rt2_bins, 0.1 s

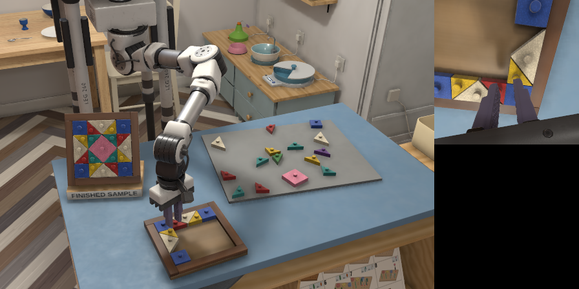R 839 -57 61, 0 1 -100, 38 -93 -1, 20. Base. Camera 1786 -342 936, -77 33 -54, 39 92 1

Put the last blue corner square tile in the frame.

0 119 146 131 128 128 128 209 128 128 128
